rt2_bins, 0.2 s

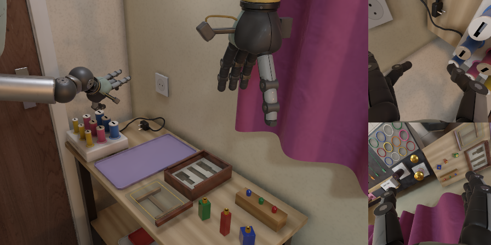R 529 -110 452, 0 0 -100, 0 100 0, 126, tips 0 -75 145, 23 74 147, 0 74 147, -23 74 147. L 309 579 189, 35 72 -60, -67 -25 -70, 68, tips 0 43 145, 23 -101 131, 0 -42 146, -23 -100 131. Base. Camera 283 -573 673, 24 85 -47, 96 -27 0

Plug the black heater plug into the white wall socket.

0 128 128 128 128 128 128 0 128 128 128 128 128 128 128 128 128 128 128 128 147 144 125 128 173 109 116 128 128 128 128 128 128 128 128 128 128 128 128 128 128 128
